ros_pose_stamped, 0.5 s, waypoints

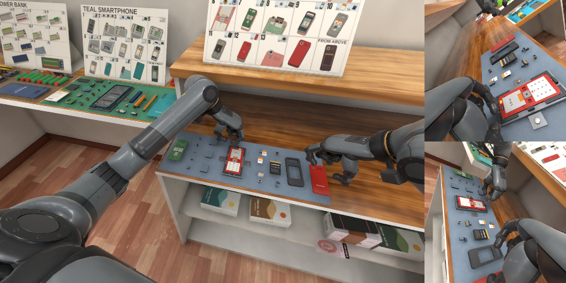R 505 -124 108, 0 0 -100, 59 81 0, 25, tips 17 18 107, 27 75 109, 6 44 75, -13 40 66. L 580 159 32, -3 1 -100, -35 94 2, 2, tips 17 -33 108, 25 -59 109, 6 -44 75, -13 -40 66. Base. Camera 125 31 506, 65 27 -71, 39 -92 0
right_pose: {position: {x: 0.5045, y: -0.1244, z: 0.1078}, orientation: {x: 0.308, y: 0.951, z: 0.001, w: 0.001}}
right_gripper: {position: 0.0254}
right_thumb: {thumb_x: 0.0169, thumb_y: 0.0175, thumb_z: 0.1075}
right_index: {index_x: 0.0266, index_y: 0.0751, index_z: 0.1089}
right_middle: {middle_x: 0.0056, middle_y: 0.0437, middle_z: 0.0749}
right_ring: {ring_x: -0.0131, ring_y: 0.0402, ring_z: 0.0664}
left_pose: {position: {x: 0.5804, y: 0.1590, z: 0.0322}, orientation: {x: 0.178, y: -0.984, z: -0.008, w: 0.012}}
left_gripper: {position: 0.0023}
left_thumb: {thumb_x: 0.0168, thumb_y: -0.0327, thumb_z: 0.1077}
left_index: {index_x: 0.0251, index_y: -0.0594, index_z: 0.1093}
left_middle: {middle_x: 0.0056, middle_y: -0.0436, middle_z: 0.0747}
left_ring: {ring_x: -0.0131, ring_y: -0.0400, ring_z: 0.0662}
base: {forward: 0.0000, left: 0.0000, turn_left: 0.000}

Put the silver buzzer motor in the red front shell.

right_pose: {position: {x: 0.5044, y: -0.1239, z: 0.1080}, orientation: {x: 0.308, y: 0.951, z: 0.001, w: 0.001}}
right_gripper: {position: 0.0256}
right_thumb: {thumb_x: 0.0170, thumb_y: 0.0176, thumb_z: 0.1083}
right_index: {index_x: 0.0261, index_y: 0.0752, index_z: 0.1089}
right_middle: {middle_x: 0.0056, middle_y: 0.0438, middle_z: 0.0745}
right_ring: {ring_x: -0.0131, ring_y: 0.0402, ring_z: 0.0665}
left_pose: {position: {x: 0.5817, y: 0.2640, z: 0.0279}, orientation: {x: 0.322, y: -0.947, z: -0.002, w: 0.002}}
left_gripper: {position: 0.0025}
left_thumb: {thumb_x: 0.0169, thumb_y: -0.0332, thumb_z: 0.1077}
left_index: {index_x: 0.0248, index_y: -0.0589, index_z: 0.1092}
left_middle: {middle_x: 0.0056, middle_y: -0.0436, middle_z: 0.0749}
left_ring: {ring_x: -0.0133, ring_y: -0.0401, ring_z: 0.0656}
